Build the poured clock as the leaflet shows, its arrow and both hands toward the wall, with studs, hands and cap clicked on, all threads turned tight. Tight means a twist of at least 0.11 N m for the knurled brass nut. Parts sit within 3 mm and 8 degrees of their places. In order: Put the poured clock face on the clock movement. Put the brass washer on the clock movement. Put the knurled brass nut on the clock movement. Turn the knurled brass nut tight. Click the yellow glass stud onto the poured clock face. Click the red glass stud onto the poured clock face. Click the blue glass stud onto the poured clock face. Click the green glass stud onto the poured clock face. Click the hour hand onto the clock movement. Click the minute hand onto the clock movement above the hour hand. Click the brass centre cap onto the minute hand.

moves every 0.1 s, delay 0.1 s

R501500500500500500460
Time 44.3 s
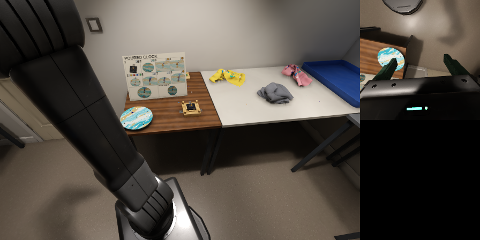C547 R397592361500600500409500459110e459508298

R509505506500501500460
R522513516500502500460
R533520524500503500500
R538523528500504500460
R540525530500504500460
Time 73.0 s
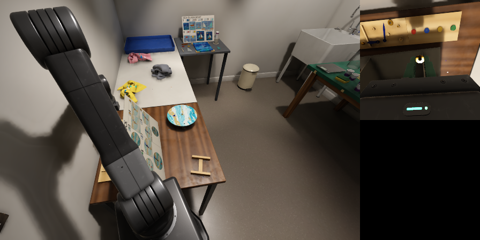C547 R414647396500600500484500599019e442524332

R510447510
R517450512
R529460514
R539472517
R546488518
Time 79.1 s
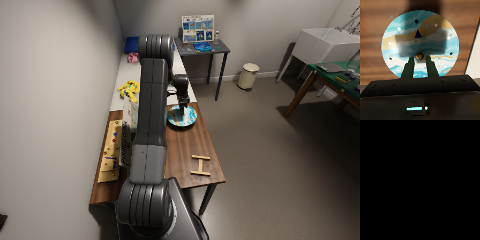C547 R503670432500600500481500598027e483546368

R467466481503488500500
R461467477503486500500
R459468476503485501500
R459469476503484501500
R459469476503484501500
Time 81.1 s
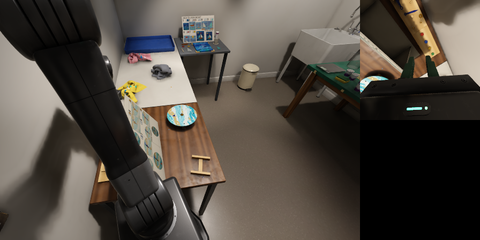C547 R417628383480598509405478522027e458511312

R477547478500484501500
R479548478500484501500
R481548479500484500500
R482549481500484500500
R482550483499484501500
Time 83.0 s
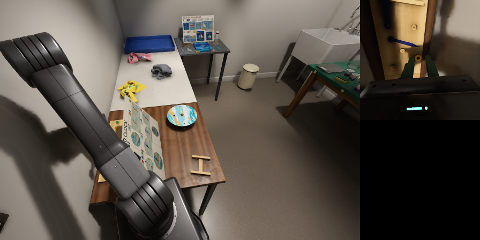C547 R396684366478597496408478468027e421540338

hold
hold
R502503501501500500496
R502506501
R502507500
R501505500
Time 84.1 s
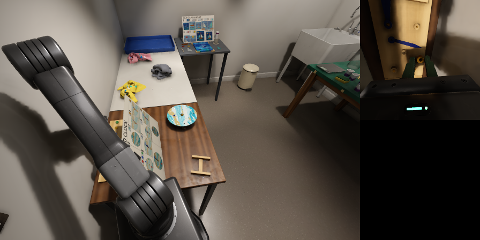C547 R397688367478598496408478468023e419542340

R501500499500500500478
hold
hold
hold
R501500500
hold
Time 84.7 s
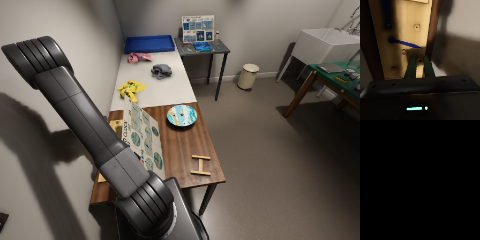C547 R397688367478598496408478468016e419542340

hold
R502487500500499500500
R504472500500497500500
R512461501500491500500
R518458503500485500500
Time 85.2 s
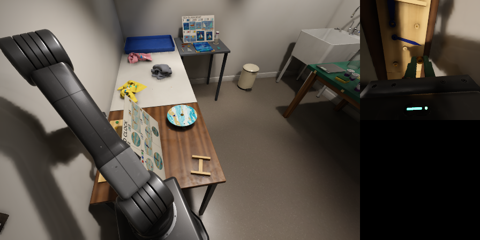C547 R399678367479598495410478462016e426535336

R520456506500482500500
R519455507499481500500
R515454508499481500500
R513454510500480500500
R510453512500480500500
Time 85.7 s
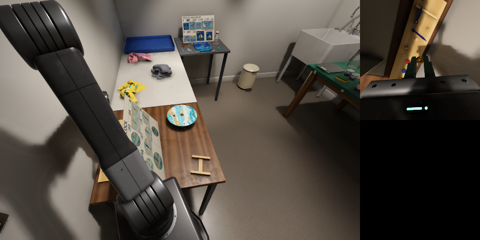C547 R408654371481597487429478433016e442522328

R510454513500481500500
R511455514500481499500
R513456515500481499500
R516459516501481499500
R520463516501481500500
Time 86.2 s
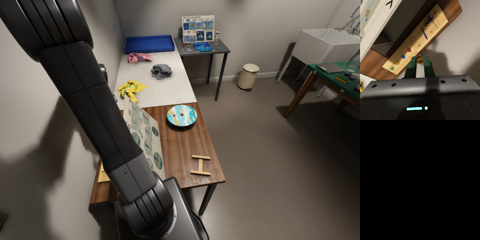C547 R414631379488598482457479413016e451516322

R526467517501481499500
R531472519501481499500
R536480520502481499500
R539489521503481499500
R540499520503481499500
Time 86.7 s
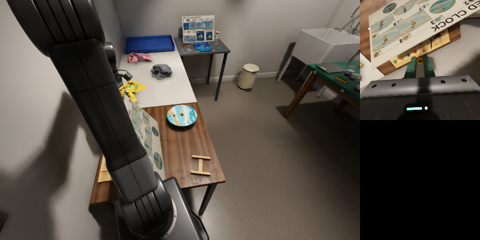C547 R431618390495598482490482402016e458515323

R540507520503481499500
R539513521503481499500
R538517521503481499500
R537522521503480500500
R537525520503480500500
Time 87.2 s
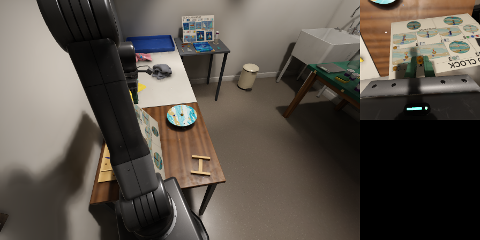C547 R452625401501599486525486404016e461518332

R537526520503481500500
R536527520503481500500
R536527521503481501500
R536527521503481501500
R537527520503481501500
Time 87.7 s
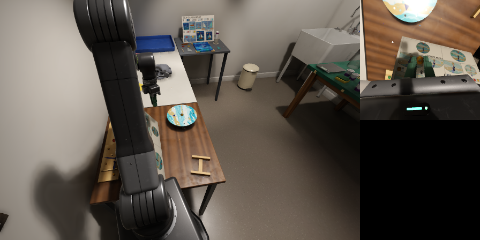C547 R471640413504600491557491418016e466525345

R536527520503481501500
R535527520503481501500
R535527520503481501500
R535527520503481502500
R536527521502481502500
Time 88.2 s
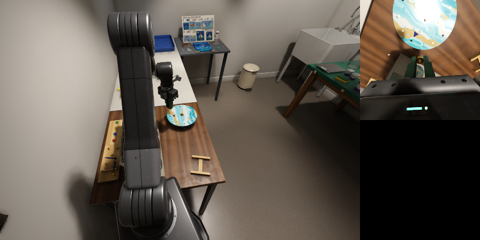C547 R490655424503600497582496443016e475535358

R535527520502481502500
R533526519502482502500
R525524513502486501500
R515521507501492500500
R506512503501496500500
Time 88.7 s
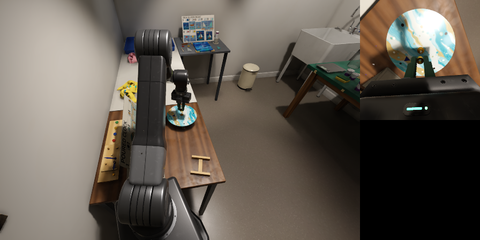C547 R505669433500600499595499468016e484547368

hold
hold
R499499498
hold
R499500500
R499502500
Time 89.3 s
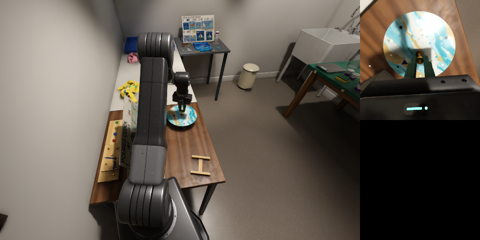C547 R506670433500600500595500469016e484548369

R499505500
R499507499
R499509499
R500509499
R500507499
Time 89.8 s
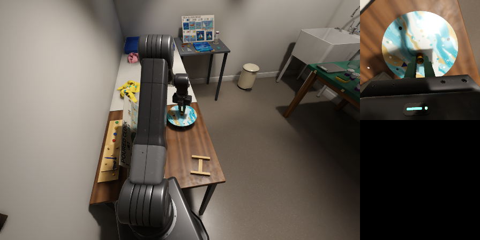C547 R505674433500600500595500469016e484550371

R500504498
R499503498
R500502499
R500501499
hold
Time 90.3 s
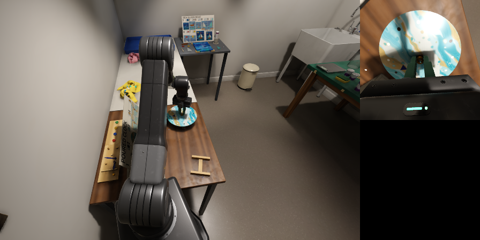C547 R505677433500600500595500469016e484551372

hold
R500500499500523500500
R500501499500546500500
R500501498501556500500
R500500498501556500500
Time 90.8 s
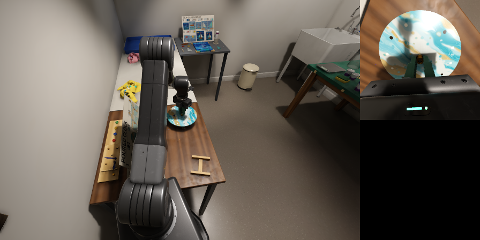C547 R506677433501600500566499425016e484551372

R500501498500556500500
R500501498500556500500
R499501498501556500500
R499501498501556500500
R499500498500556500500
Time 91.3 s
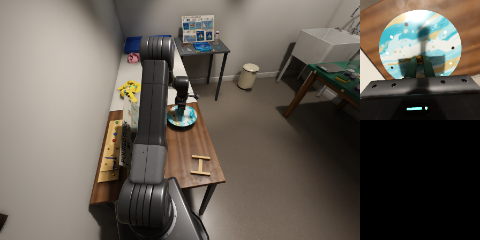C547 R506677433501600500469500405016e484551372

R499500498500556500500
R499500498501557500500
R499500498501557500500
R499501499500556500500
R499501499500556500500
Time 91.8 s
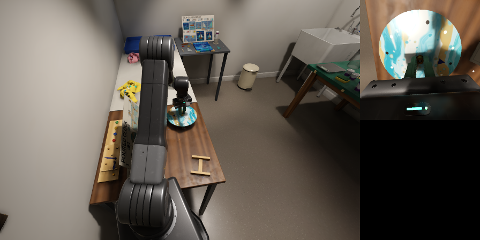C547 R505677433500600500402500478016e484551372

R499500499501556500500
R499500499501556500500
R499500499500556500500
R499500499500556500500
R499500500500556500500
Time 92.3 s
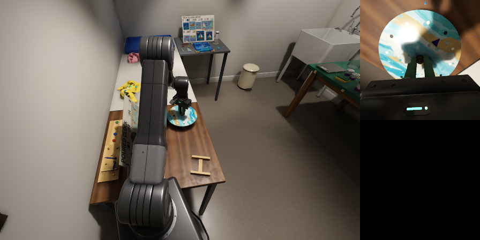C547 R505677433500600500432500573016e484551372

R499500500500556500500
R499500500501556500500
R499500500501556500500
R500500500500556500500
R500500499500556500500
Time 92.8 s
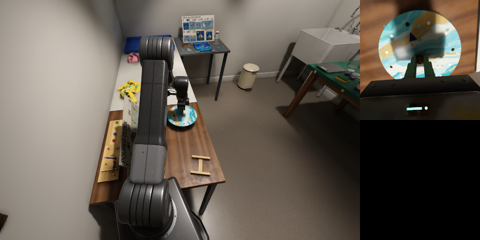C547 R505677433500600500528500596016e484552372

R500501499501556500500
R500501499500556500500
R500500499500556500500
R500500499500553500500
R500500499500533500500
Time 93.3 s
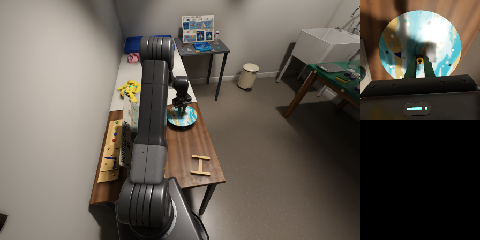C547 R505677433500600500596500527016e484552372

R500500499500512500500
hold
hold
R499500499500500500510
hold
hold
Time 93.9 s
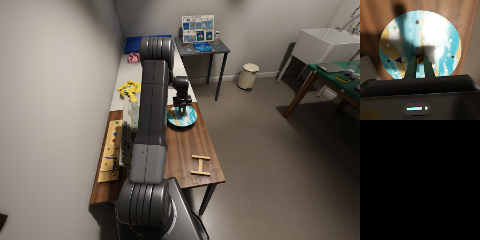C547 R505677434500600500599500516016e484552372

hold
hold
hold
hold
hold
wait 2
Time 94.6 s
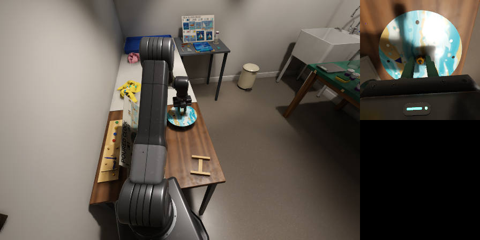C547 R505677433500600500599500516026e484552372

R500499498500496500500
R500499498500478500500
R500499498500458500500
R500498499500449500500
R499498499500447500500
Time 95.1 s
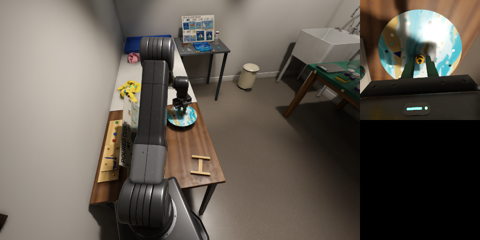C547 R505677433500600499578500562026e484552372

R499498498501447500500
R500498498501447500500
R500498498500447500500
R500499499499447500500
R499499499500447500500
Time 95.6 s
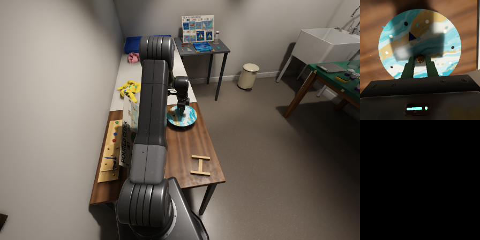C547 R505677433500600500492500600026e484551372

R500499499500447500500
R500499499500447500500
R500499499500447500500
R499499499500447500500
R499499499500447500500
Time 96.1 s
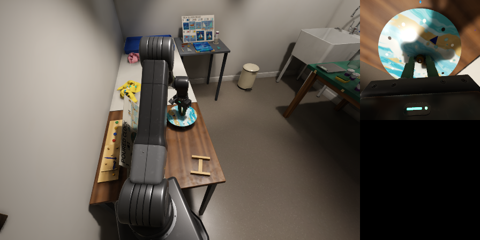C547 R505677433500600500413500549026e484551372

R499499499500447500500
R500499499500447500500
R500499498500447500500
R500499498500447500500
R499499499500447500500
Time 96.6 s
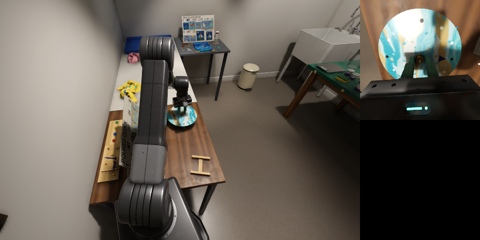C547 R505677433500600500411500455026e484551372

R499499499500447500500
R500499499500447500500
R500499499500447500500
R500499499500447500500
R499499499501447500500
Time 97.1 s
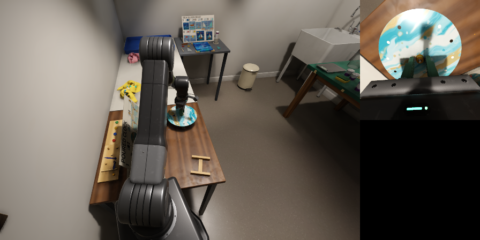C547 R505677433500600499488499401026e484551372

R499499499501447500500
R500499499500447500500
R500499499500447500500
R500499499500450500500
R499499498500468500500
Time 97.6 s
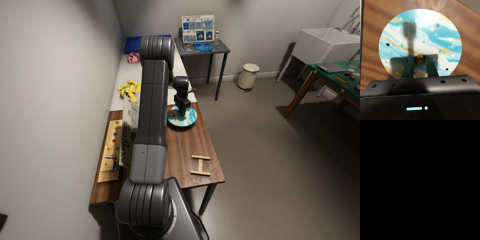C547 R505677433500600500575500434026e484551372

hold
hold
R500499499501500500474
hold
hold
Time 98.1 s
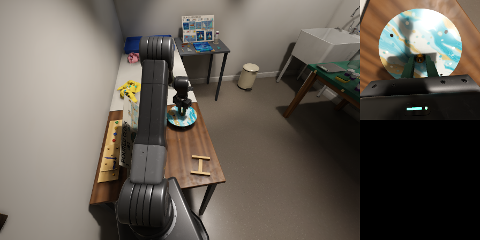C547 R505677433500600500582500442016e484551372

hold
R500499499500504500500
R500499499500522500500
R499500499500542500500
R499500499500551500500
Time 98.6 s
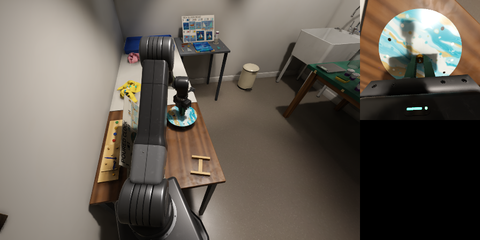C547 R505677433500600500559500420016e484551372

R500500499500553500500
R500500499500553500500
R500500499500553500500
R500500499500553500500
R500500499500553500500
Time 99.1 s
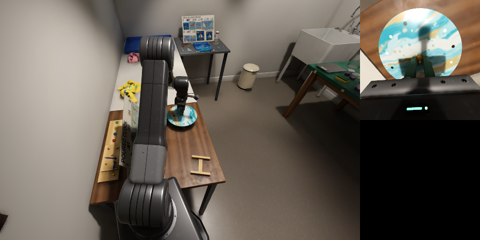C547 R505677433500600500467500406016e484551372

R500500498500553500500
R500500498500553500500
R500500498500553500500
R499500498500553500500
R499500498500553500500
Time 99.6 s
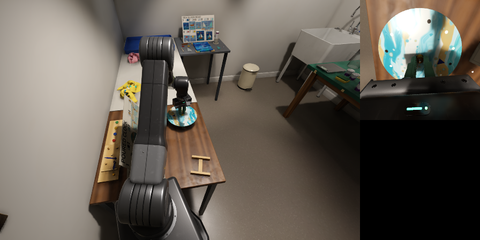C547 R505677433500600500403500475016e484551372

R499500498500553500500
R500500499500553500500
R500500499500553500500
R500500499501554500500
R500500499501554500500
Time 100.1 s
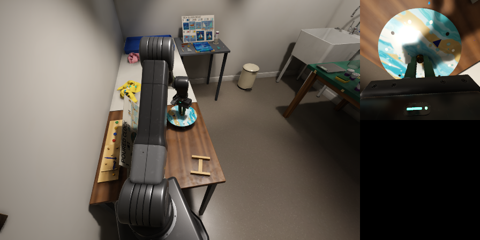C547 R505677433500600500426500567016e484551372

R499500499500553500500
R499500499500553500500
R499500499500553500500
R499500499500553500500
R499500499500553500500
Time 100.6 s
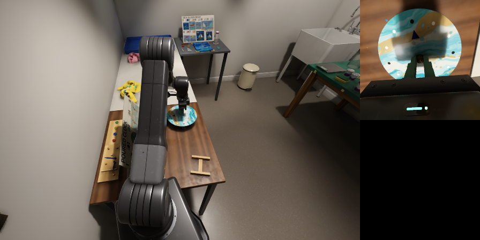C547 R505677433500600500515500599016e484552372

R499500499500553500500
R499500499500553500500
R500500499500553500500
R500500499500553500500
R500500499500550500500
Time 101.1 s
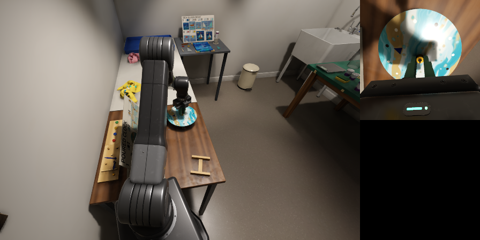C547 R505677433500600500590500543016e485552372

R499500499500531499500
R499500499500512499500
R499500499500502500500
hold
hold
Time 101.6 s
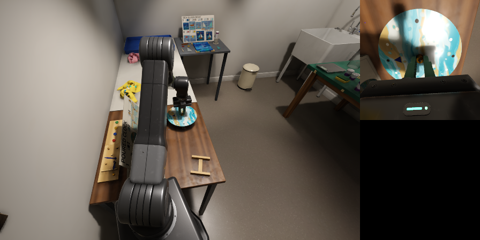C547 R505677433500600500599500516016e484552372

R500500499500499500510
hold
hold
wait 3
R499498499501496500500
R499498499501478500500
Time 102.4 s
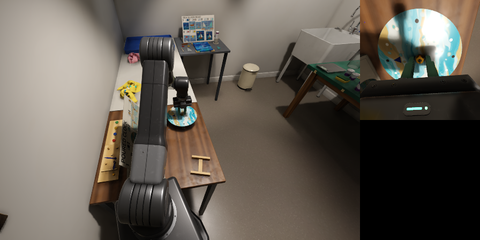C547 R505677433500600500599500517026e484552372

R499499499500459500500
R500499499500449500500
R500499499500447500500
R500498499500447500500
R499498499500447500500
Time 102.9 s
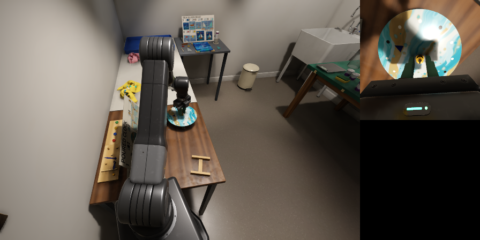C547 R505677433500600500557500582026e484552372

R499499499500447500500
R500499499500447500500
R500499499500447500500
R500499499500447500500
R499499499500447500500
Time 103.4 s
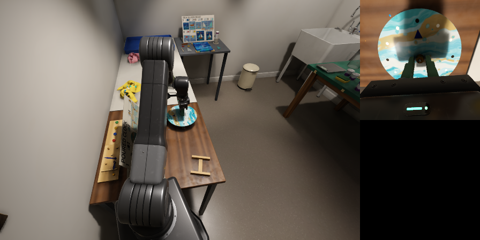C547 R505677433500600500463500593026e484552372

R499499499500447500500
R499499498500447500500
R500499498500447500500
R500499499500447500500
R500499499500447500500
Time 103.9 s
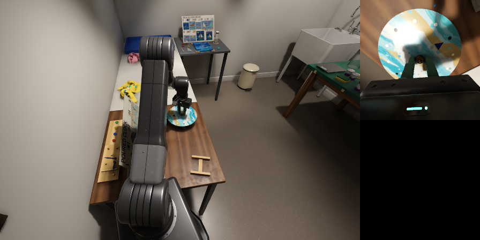C547 R505677433500600500402500521026e484551372

R500499499500447500500
R500499499500447500500
R499499499500447500500
R499499499500447500500
R499499499500447500500
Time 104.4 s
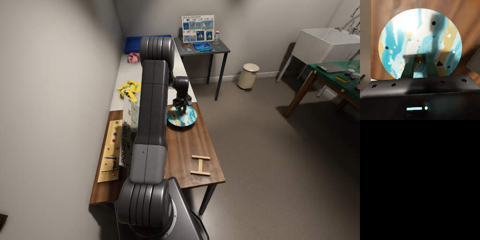C547 R505677433500600500428500431026e484552372

R500499499500447500500
R500499499501447500500
R500499499501447500500
R499499498500447500500
R499499499500447500500
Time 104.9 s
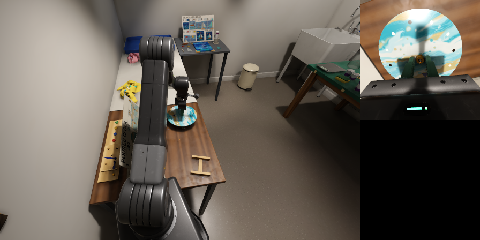C547 R505677433500600500518500402026e484551372

R500499499500447500500
R500499499500450500500
R500499499500468500500
hold
hold
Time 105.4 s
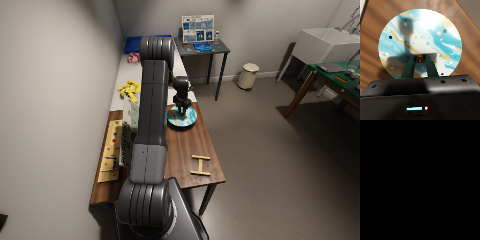C547 R505677433500600500581500442026e484552372

R499499498501500500474
hold
hold
R500499499
hold
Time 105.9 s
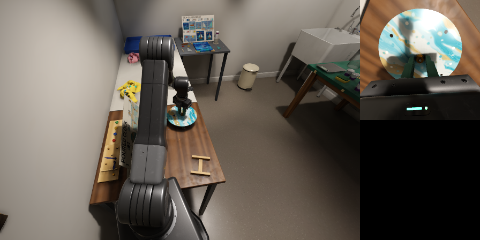C547 R505677433500600500582500442020e484551372

hold
R500499499500504500500
R499499499500522500500
R499500499500542500500
R500500499500551500500
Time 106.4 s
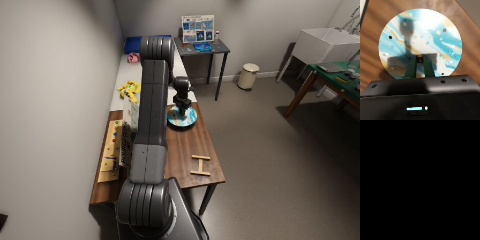C547 R505677433500600500567500426016e484551372

R500500499500553500500
R500500499500553500500
R500500499500553500500
R500500499500553500500
R500500498500553500500
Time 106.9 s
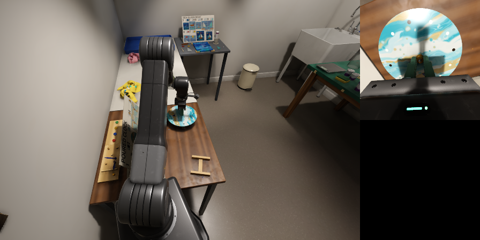C547 R505677433500600500476500403016e484552372

R500500498500553500500
R500500498500553500500
R500500498500553500500
R499500498500553500500
R499500498500553500500
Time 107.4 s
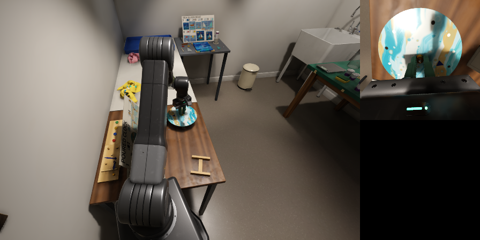C547 R505677433500600500406500466016e484552372

R499500498500553500500
R500500499500553500500
R500500499500553500500
R500500499500553500500
R500500499500554500500
